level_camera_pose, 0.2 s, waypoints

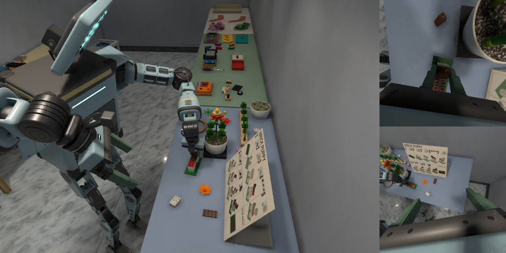R -163 428 389, 55 82 17, 29 0 -96, 110. L -3 908 893, 7 98 21, 95 -1 -30, 31. Base. Camera 1753, -2 63 78, 100 3 0
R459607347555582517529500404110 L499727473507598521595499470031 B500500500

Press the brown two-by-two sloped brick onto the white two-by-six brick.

L499727473507598520595500469051
